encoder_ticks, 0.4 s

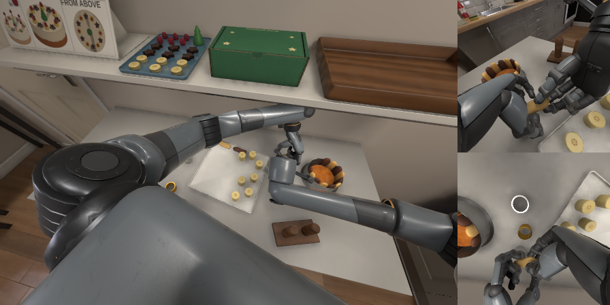R joints 61 37 -95 116 22 -72 -63, 510 10 104, 93 -1 -36, -35 21 -91, 9, tips 17 33 124, 24 57 125, 6 58 124, -13 40 64. L joints 56 19 -50 63 87 -89 -43, 536 4 86, -36 23 -91, 13 97 19, 19, tips 17 -22 108, 26 -71 109, 6 -44 74, -13 -40 66. Torso joints 737. Base. Head 30 56. Camera 112 36 660, 48 28 -83, 50 -87 0
2747,2474,969,3366,2302,1224,1326,9,17,33,124,24,57,125,6,58,124,-13,40,64,2687,2260,1478,2766,3033,1040,1555,19,17,-22,108,26,-71,109,6,-44,74,-13,-40,66,737,0,0,2048,2390,2684

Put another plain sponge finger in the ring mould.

2745,2496,1010,3426,2376,1167,1355,0,17,35,123,24,55,124,6,57,124,-13,40,64,2675,2310,1486,2840,3042,1068,1621,19,17,-22,108,26,-71,109,6,-44,75,-13,-40,66,737,0,0,2048,2390,2684
